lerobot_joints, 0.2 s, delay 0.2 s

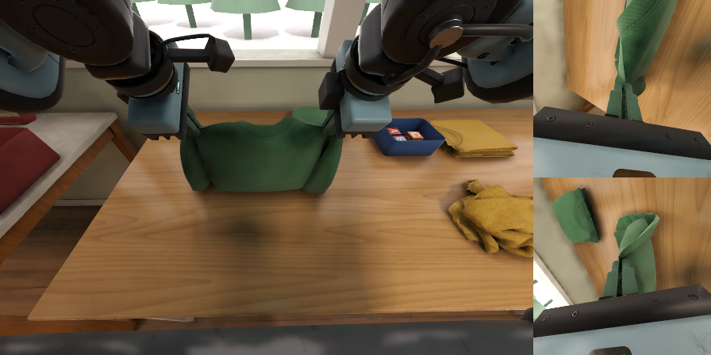R joints 147 37 -88 119 -94 91 -7, 498 -125 232, 49 0 -87, -87 2 -49, 4. L joints 141 36 -81 119 83 -97 -8, 500 126 233, 50 0 -87, -87 0 -50, 4. Torso joints 324. Base. Head -1 50. Camera 218 -2 420, 65 -2 -76, -2 -100 0
{"right_j1.pos": 147.4, "right_j2.pos": 36.6, "right_j3.pos": -88.4, "right_j4.pos": 119.1, "right_j5.pos": -93.7, "right_j6.pos": 90.7, "right_j7.pos": -6.6, "right_grip.pos": 3, "left_j1.pos": 140.6, "left_j2.pos": 36.2, "left_j3.pos": -80.6, "left_j4.pos": 119.0, "left_j5.pos": 82.9, "left_j6.pos": -96.6, "left_j7.pos": -8.2, "left_grip.pos": 3, "t1.pos": 324.1, "forward.pos": 0.0, "left.pos": 0.0, "turn_left.pos": 0.0, "pan.pos": -1.4, "tilt.pos": 49.6}

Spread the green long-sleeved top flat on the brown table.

{"right_j1.pos": 145.7, "right_j2.pos": 37.9, "right_j3.pos": -90.0, "right_j4.pos": 128.2, "right_j5.pos": -91.4, "right_j6.pos": 89.7, "right_j7.pos": 1.3, "right_grip.pos": 0, "left_j1.pos": 138.4, "left_j2.pos": 37.7, "left_j3.pos": -82.1, "left_j4.pos": 128.1, "left_j5.pos": 85.8, "left_j6.pos": -96.2, "left_j7.pos": -0.2, "left_grip.pos": 0, "t1.pos": 322.3, "forward.pos": 0.0, "left.pos": 0.0, "turn_left.pos": 0.0, "pan.pos": -1.4, "tilt.pos": 49.6}
